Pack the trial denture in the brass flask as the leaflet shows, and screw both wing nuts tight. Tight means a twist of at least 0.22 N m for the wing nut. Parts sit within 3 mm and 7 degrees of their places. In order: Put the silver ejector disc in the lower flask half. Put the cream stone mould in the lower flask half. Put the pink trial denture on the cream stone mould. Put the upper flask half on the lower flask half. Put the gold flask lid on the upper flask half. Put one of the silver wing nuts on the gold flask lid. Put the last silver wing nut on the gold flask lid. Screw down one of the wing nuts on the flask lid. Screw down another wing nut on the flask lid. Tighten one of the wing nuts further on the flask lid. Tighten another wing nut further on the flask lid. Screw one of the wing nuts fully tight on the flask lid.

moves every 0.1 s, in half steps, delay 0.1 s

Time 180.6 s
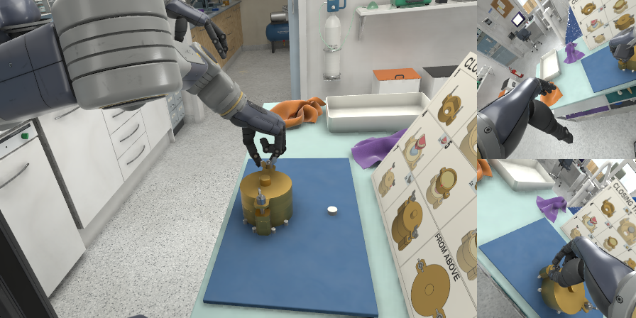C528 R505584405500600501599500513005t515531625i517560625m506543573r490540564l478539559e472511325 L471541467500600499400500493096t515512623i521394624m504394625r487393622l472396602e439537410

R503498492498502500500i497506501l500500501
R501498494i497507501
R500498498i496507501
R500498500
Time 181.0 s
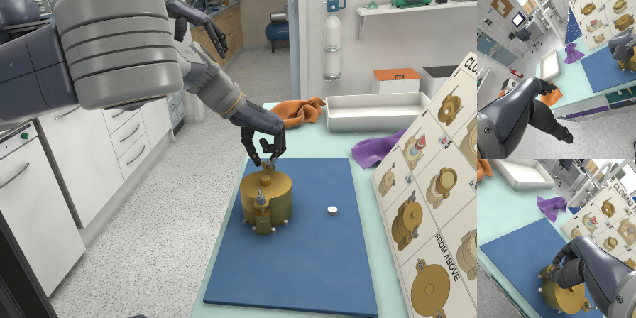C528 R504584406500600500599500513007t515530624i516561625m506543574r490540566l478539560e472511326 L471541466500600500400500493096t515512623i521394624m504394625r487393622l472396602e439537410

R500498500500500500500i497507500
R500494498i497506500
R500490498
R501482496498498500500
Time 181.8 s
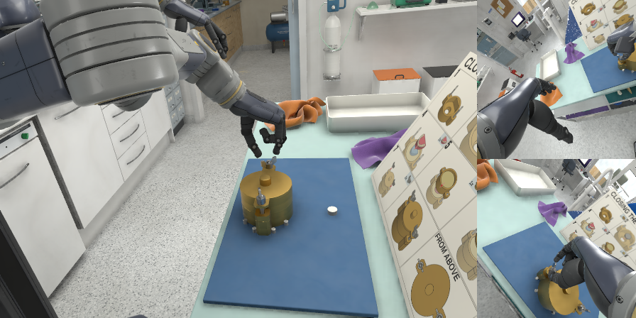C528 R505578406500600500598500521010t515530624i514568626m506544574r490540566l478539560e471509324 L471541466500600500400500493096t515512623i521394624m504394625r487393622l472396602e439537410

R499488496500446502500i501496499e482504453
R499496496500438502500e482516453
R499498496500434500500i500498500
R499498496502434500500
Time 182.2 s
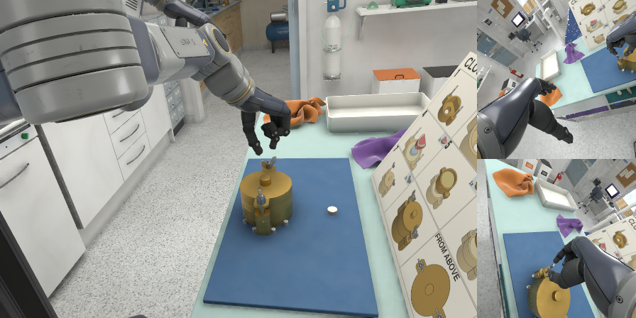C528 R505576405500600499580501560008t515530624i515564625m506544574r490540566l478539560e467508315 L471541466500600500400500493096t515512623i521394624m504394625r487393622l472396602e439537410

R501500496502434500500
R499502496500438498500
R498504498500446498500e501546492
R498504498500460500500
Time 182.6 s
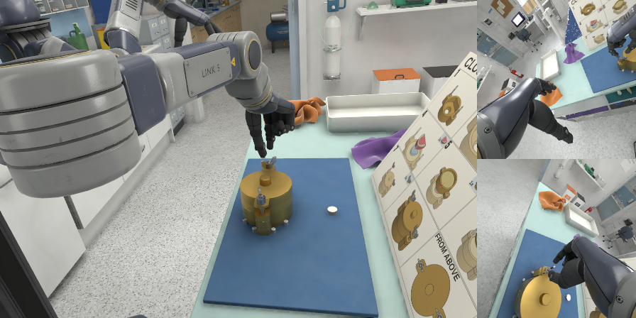C528 R505577404500600500543500590008t515530624i515563626m506543574r490540566l478539560e465518308 L471541466500600500400500493096t515512623i521394624m504394625r487393622l472396602e439537410

R496502499500474500500
R496500499500486500500
hold
hold
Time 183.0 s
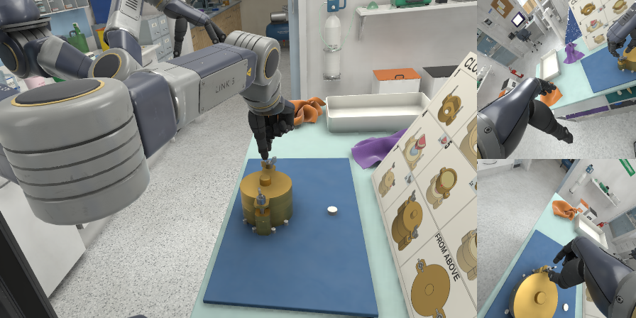C528 R505577403500600501527499596008t515530624i515563626m506543574r490540566l478539560e465524308 L471541466500600500400500493096t515512623i521394624m504394625r487393622l472396602e439537410

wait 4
R500502502498502498500
R502506502498504498500
R502512502500504500500
R502518502500506500500
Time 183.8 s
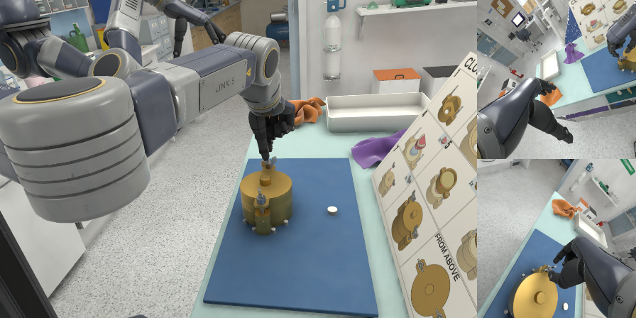C528 R506578403500600500529500596008t515530624i515563626m506543574r490540566l478539560e466524308 L471541466500600500400500493096t515512623i521394624m504394625r487393622l472396602e439537410

R500522502
R498522502
R498516502e502504502
R498510502
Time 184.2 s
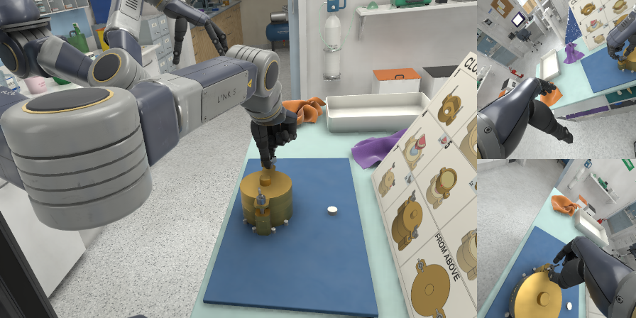C528 R506583403500600500531500595008t515530624i515563626m506543574r490540566l478539560e466526309 L471541466500600500400500493096t515512623i521394624m504394625r487393622l472396602e439537410

hold
hold
hold
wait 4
R498498502500506500500t500501500i500497499
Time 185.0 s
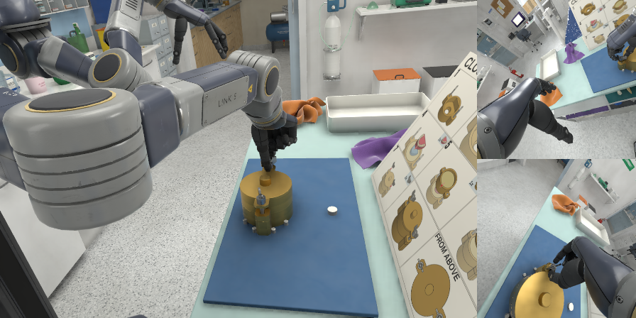C528 R506584403500600500531500595008t515530624i515563626m506543574r490540566l478539560e466526309 L471541466500600500400500493096t515512623i521394624m504394625r487393622l472396602e439537410

R498498502500512500500t501510497i502488496m500500498r500500498l501500498
R498498502500522500500t500502499i500497499m499500500r500499500l501500500
R496498501500534500500t501512497i501490497m500500498r500500499l500500499
R496498501500544500500t503522492i503481492m500500497r500500497l500500498
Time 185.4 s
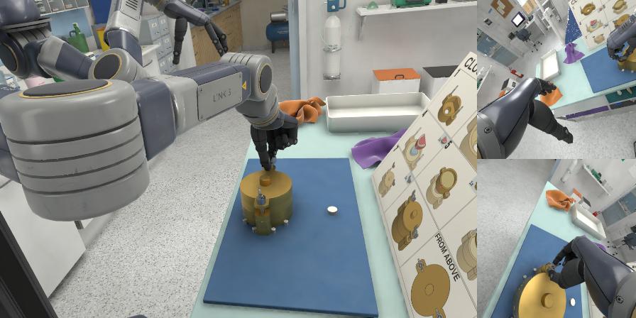C528 R506584404500600500544500590005t514531624i516559624m506543573r490540565l479539559e466524309 L471541466500600500400500493096t515512623i521394624m504394625r487393622l472396602e439537410

R498498502500552500500t503521493i503482493l501500497e504452515
R500498502500554500500t504512497i502490497m500500497r500500497l501501497
R500498500500554500500t505510497i501492497m500500497r500500497
R500498498500554500500t508511497m500500497l500500498
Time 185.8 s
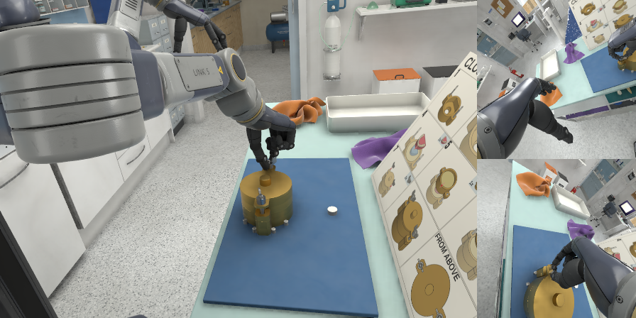C528 R506584404500600500574500567003t510532623i517557624m506544570r490540562l479539556e466515311 L471541466500600500400500493096t515512623i521394624m504394625r487393622l472396602e439537410

R500498498500552498500t511513497i501491497m500500497r500500497l500500498
R500498498498548498500t509513497i501490497m500500497l500500498
R501498496498544500500t511513497m500500497r500501497l500501498e515494536
R501498496498538500500i500490497m500500497l500501498
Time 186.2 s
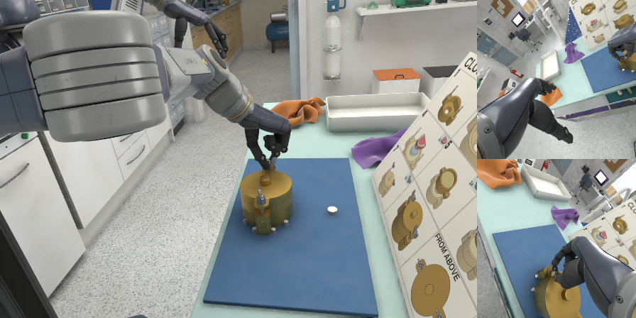C528 R506584405500600501593499537001t502534622i518556624m506544566r490540558l479540553e469514317 L471541466500600500400500493096t515512623i521394624m504394625r487393622l472396602e439537410

R501500494498532500500t515510499i499492497m500501498
R499500492498526500500t516507501i498496499r499501499l500501499
R499498492498522500500t517504502i498499499r499502500
Rt518503502i498500499m500500501l500500501
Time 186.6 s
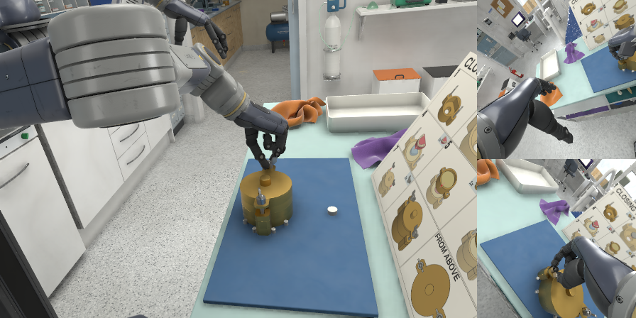C528 R506584405501600501598499519000t497535621i519555625m506545563r490541556l478541551e471514322 L471541466500600500400500493096t515512623i521394624m504394625r487393622l472396602e439537410

Rt518502503i497501500m500500503r500500502l501499502
Rt518501503i497502501m500499504r500499503l501499503
Rt518500503i497503501m500499504r500499504l501499503
Rm500499504r500499503l500499503
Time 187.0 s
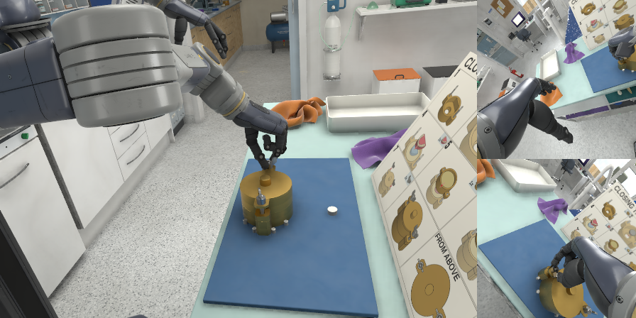C528 R506584405501600501599499517000t497535621i519556625m506544567r490541559l479540554e472514323 L471541466500600500400500493096t515512623i521394624m504394625r487393622l472396602e439537410

Rm500500503r500499503
R501500490498508500500t519499503m500500503l500500502
Ri497504501r500500502
Rm500500502
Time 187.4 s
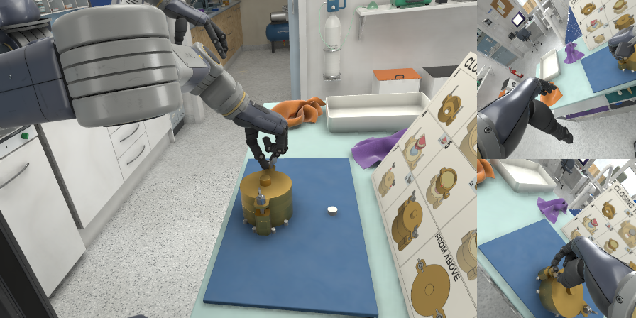C528 R506584405501600501599499516000t497535621i519556625m506543571r490540563l478539557e472514323 L471541466500600500400500493096t515512623i521394624m504394625r487393622l472396602e439537410

R499500490498502500500r500500501l501500501
R499500490498478500500r500500501e492494485
R499500490498454502500t518499503m500500501e484496466
R499500492498438502500l500500501e480500455
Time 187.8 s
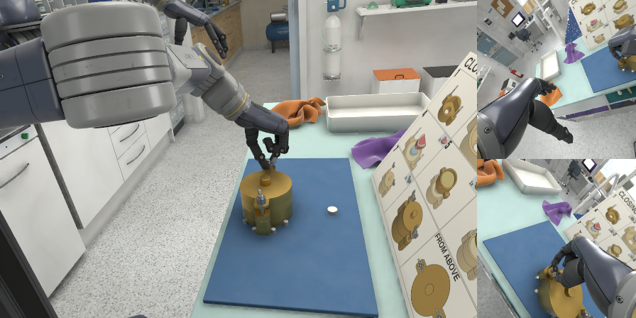C528 R506584405500600500595500530001t500534622i518557625m506543572r490541564l479539558e471513321 L471541466500600500400500493096t515512623i521394624m504394625r487393622l472396602e439537410

R501502494498430500500e480504455
R501502496500430500500t510502501i498500500
R500500498500434500500i499499500
R500500498502454498500
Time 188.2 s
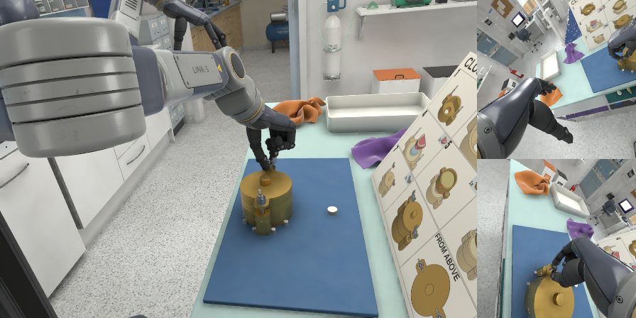C528 R506584404500600499568501574004t511532625i516559625m506543573r490541564l479539559e467514312 L471541466500600500400500493096t515512623i521394624m504394625r487393622l472396602e439537410

R500500500
hold
hold
R498500502500484500500t501502500i500499500
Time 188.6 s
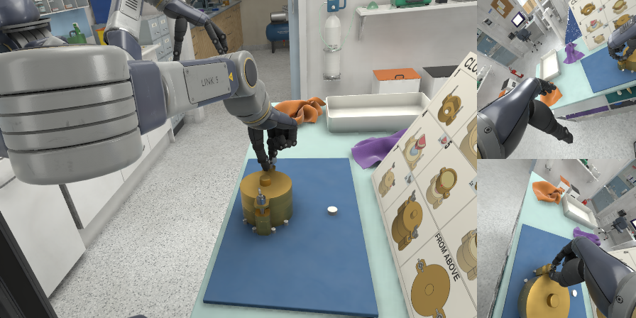C528 R506584404500600500557500582005t513532625i516559626m506543573r490541564l479539559e466517309 L471541466500600500400500493096t515512623i521394624m504394625r487393622l472396602e439537410

R498500500500466500500t500501500e502526500
R498500502500448500500t500499500i500501500e504556501
R496500501500434500500t500497500i500502500e505592509
R496498501500422500500t500496500i500503500e512592532
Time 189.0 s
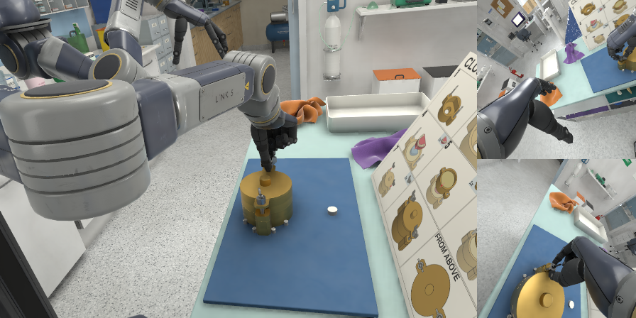C528 R506584404500600499529500596006t514531625i516560626m506543573r490541564l479539559e466524309 L471541466500600500400500493096t515512623i521394624m504394625r487393622l472396602e439537410

R498500502500410500500
R498500502500402500500t500499500i500502500
R498500502500398500500r500500501e536498591
R497500504500398500500t500501499
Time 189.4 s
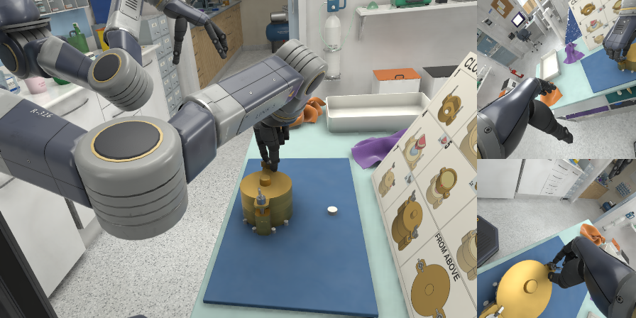C528 R506584403500600500461500592010t514528625i516563626m506544573r490541564l479539559e470538319 L471541466500600500400500493096t515512623i521394624m504394625r487393622l472396602e439537410

R498500502498400500500e530468613
R498498502498408498500
R500496502498418498500m500500501
R498496500498430500500t500501500i499500499l500500501
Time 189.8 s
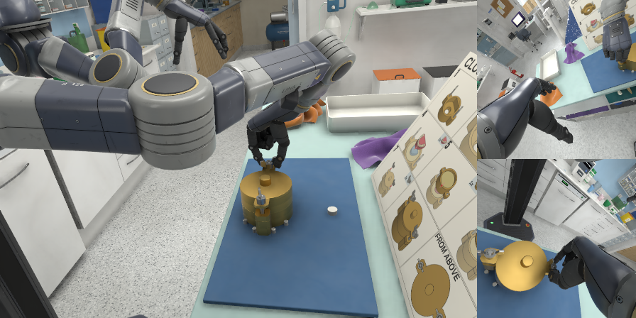C528 R506584404500600501409499542009t514529624i516563626m506544573r490541565l479539559e476533342 L471541466500600500400500493096t515512623i521394624m504394625r487393622l472396602e439537410

R498496500498444498500e500478575
R498498500498454498500r500500501e495466556
R496498501498462498500t500502500e496456550 Le501502504
R498496502498470498500t499504499i500498500e492456545 Le501502504
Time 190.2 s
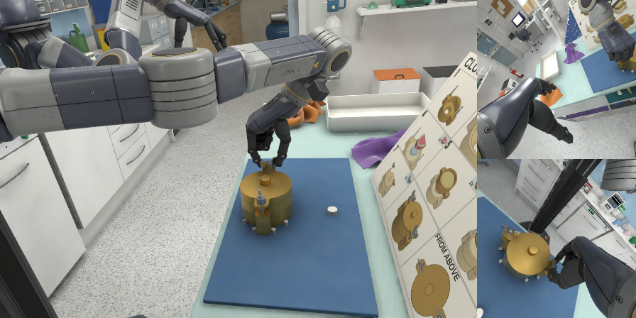C528 R506585404499600500400499502010t516528625i515563625m506544574r490541566l478539560e477528357 L471541466500600500400500493096t515512623i521394624m504394625r487393622l472396602e439537410

R498498500498476498500t499509498i501493499m500500498r500500498l501500498e493466541
R498498500500482498500t498514496i502488496m500500497r500500497e492476531
R498498498500486500500t497512497i502488497m500500497r500500497l501500497e490482529
R496498497500488500500t496509498i501491498m500500497r500500497
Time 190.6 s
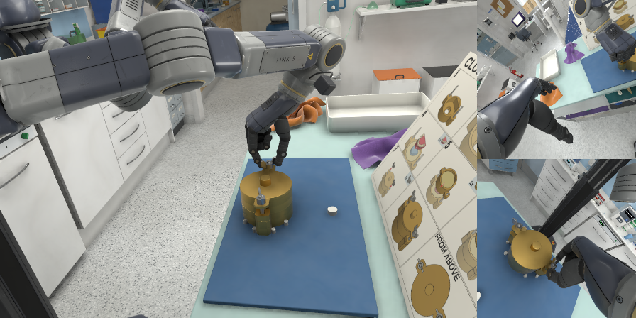C528 R506584404500600500401500486007t520531624i515563625m507544572r490541564l479539558e475520364 L471541466500600500400500493096t515512623i521394624m504394625r487393622l472396602e439538410

Rt495507498i501492498m500500497r500500497l500500498
Rt494505498i501494498m500500497r500500497l500500498
Rt494504499i501495499m500500497l500500498
Rt494503499i501496499r500501499l500501499
Rm499500500
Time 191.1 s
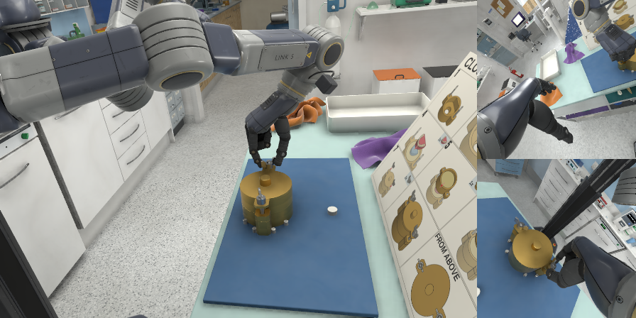C528 R506584404500600500402500482008t521531624i515564626m507544567r490540560l479540555e475518366 L471541466500600500400500493096t515512623i521394624m504394625r487393622l472396602e439537410

Rm500500502r500501501l500500501
Rt494503499i501496499r500500502
Rm500500502l500499501
Rt494504499i501495499
Rt494506499i501493499m499500500l501500500
Ri501493498m500500498r500500498l501501499
R496498497500512500500t494504499i501495499
R496500497498548500500t494488502i500511502m500500501r500500501l500500501e508510457
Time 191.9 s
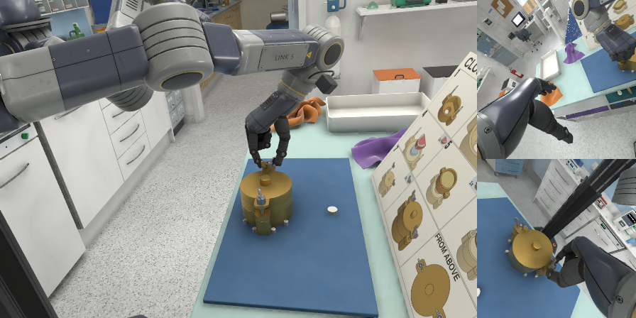C528 R506584404500600500402500482008t521531625i515564626m506544569r490541561l479540555e475518366 L471541466500600500400500493096t515512623i521394624m504394625r487393622l472396602e439537410

R498500498500578498500t495471502i499532501m500499504r500499503l500500503
R498498498502592498500t497459498i499540497m500498504r500498504
R496494497502582500500i501528495m500499504r500499503l500500502e503504400
R496490499502544500500i501513497m500501503l500500502
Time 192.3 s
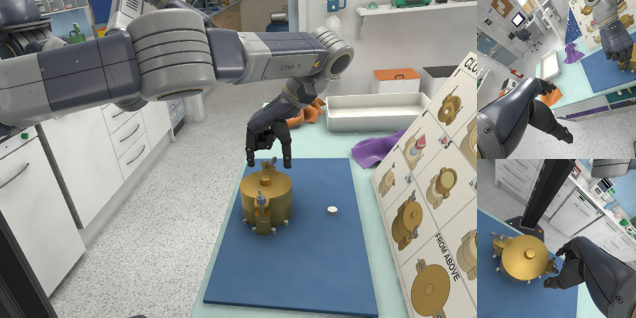C528 R506585404501600500406501534049t516504627i514593627m506543571r490540563l479540557e477518350 L471541466500600500400500493096t515512623i521394624m504394625r487393622l472396602e439538410

R496484501500514500500r500501501
R496474501500506500500r500501501l500499501
R491466493500508500500
R482460480500518500500
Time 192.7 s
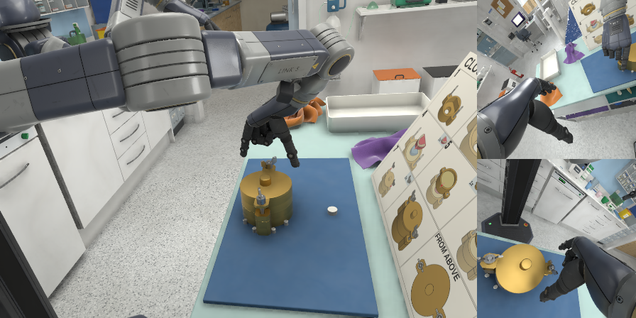C528 R506581403500600500415500553071t515488623i515606624m506543574r490540565l479540559e476517341 L471541466500600500400500493096t515512623i521394624m504394625r487393622l472396602e439538410

R476456469500530500500e484484425
R469456458502542500500e473494400
R462456451502550500500e458490388
R459456446500556500500e446480390
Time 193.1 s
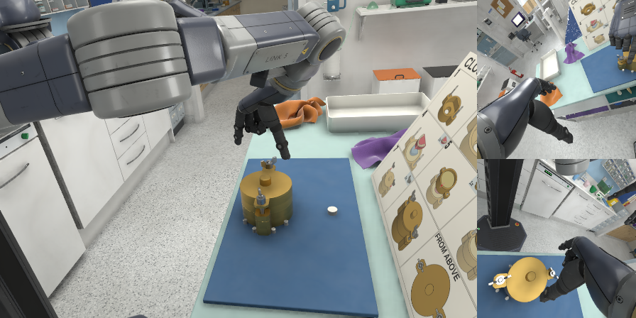C528 R501572397500600500429500571071t515488623i515606624m506544574r490540566l478539559e472513324 L471541466500600500400500493096t515512623i521394624m504394625r487393622l472396602e439538410

R462464455500548500500e447480412
R477480477500524502500e473496458
R492494497500506502500e495504491
hold
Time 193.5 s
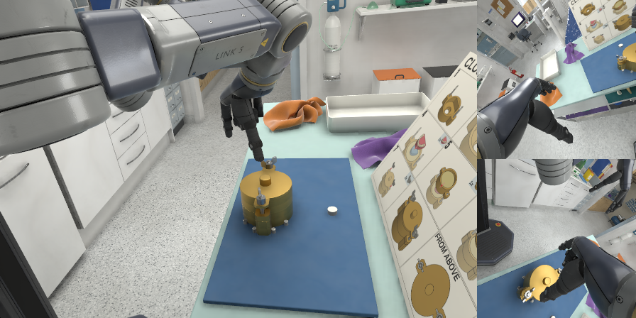C528 R494564387500600500456500590071t515488623i515606624m506544574r490540566l478539559e462510306 L470541466500600500400500493096t515512623i521394624m504394625r487393622l472396602e439537410

hold
hold
hold
hold
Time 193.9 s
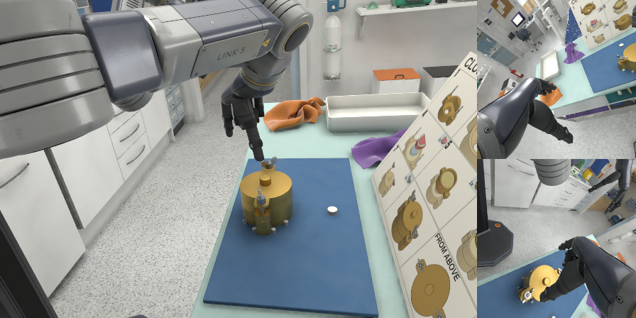C528 R494565388500600500456500590071t515488623i515606624m506544574r490540566l478539559e462510306 L471541466500600500400500493096t515512623i521394624m504394625r487393622l472396602e439538410

hold
hold
Re506530499
Re508556497
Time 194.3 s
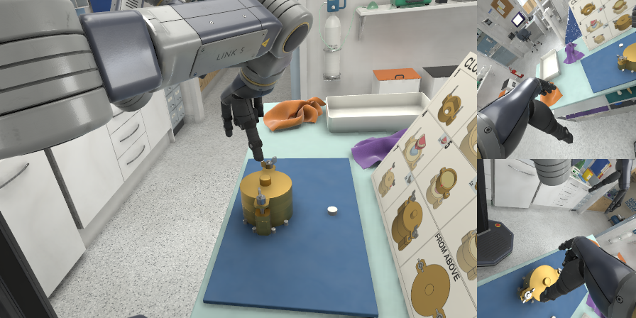C528 R494565388500600500456500590071t515488623i515606624m506544574r490540566l478539559e462510306 L471541466500600500400500493096t515512623i521394624m504394625r487393622l472396602e439538410

Re508566499
Re511572506
Re511570511
Re508570517 Le500500500
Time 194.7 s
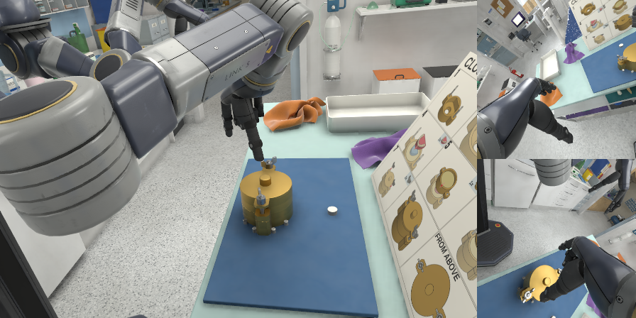C528 R494564388500600500456500590071t515488623i515606624m506544574r490540566l478539559e464524305 L471541466500600500400500493096t515512623i521394624m504394625r487393622l472396602e439537410

R498500502e506558517
R502502502e503526510
R493496491500512500500e491518491
R474476466500534498500e464514453
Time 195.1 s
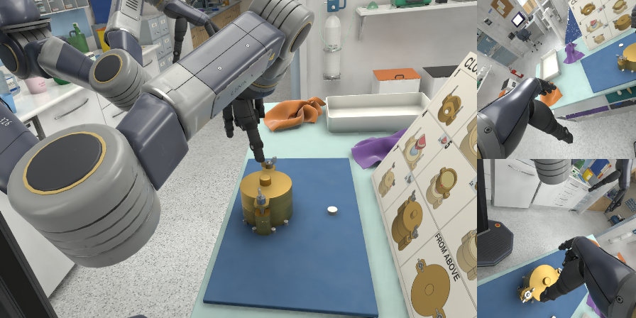C528 R495565387500600500457500590071t515488623i515606624m506544574r490540566l478539559e465535308 L471541466500600500400500493096t515512623i521394624m504394625r487393622l472396602e439537410

R460460448500552498500e443500428
R455456444500558500500e433490425
R458460448500554500500e434484435
R467466457500546500500e440484448
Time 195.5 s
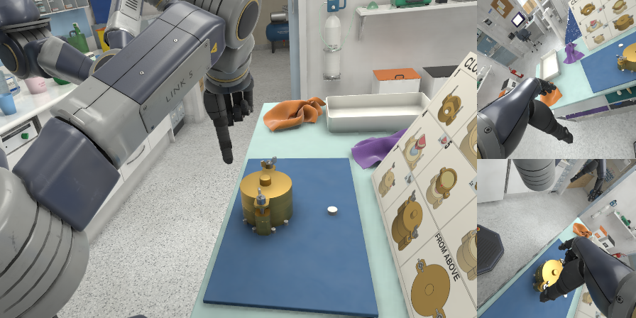C528 R486556375501600500499500600071t515488623i515606624m506544574r490540566l478539559e449535290 L471541465500600500400500493096t515512623i521394624m504394625r487393622l472396602e439537410

R474474470500534502500
R482482482500522502500
R489490489500514502500
hold
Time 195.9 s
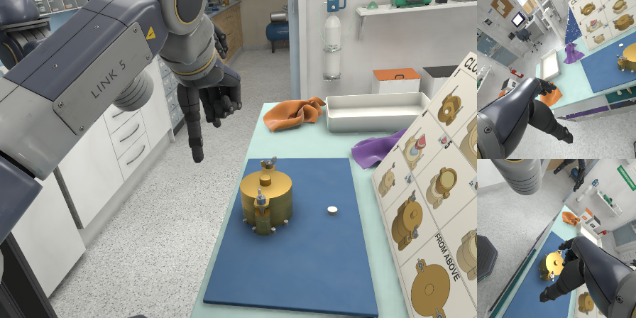C528 R482552370500600500518500598071t515488623i515606624m506544574r490540566l478539559e442533285 L471541466500600500400500493096t515512623i521394624m504394625r487393622l472396602e439537410

R496498501
hold
hold
hold
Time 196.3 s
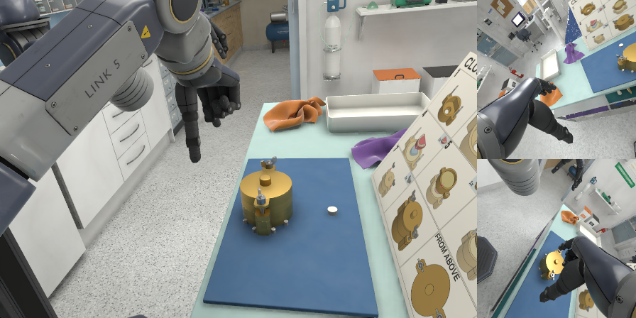C528 R482552369500600500520500598071t515488623i515606624m506544574r490540566l478539559e441533285 L471541466500600500400500493096t515512623i521394624m504394625r487393622l472396602e439537410

hold
hold
hold
hold
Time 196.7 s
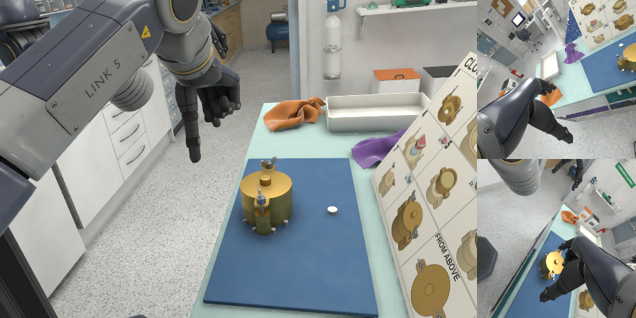C528 R482552369500600500520500598071t515488623i515606624m506544574r490540566l478539559e441533285 L471541466500600500400500493096t515512623i521394624m504394625r487393622l472396602e439537410

hold
hold
hold
hold
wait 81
done
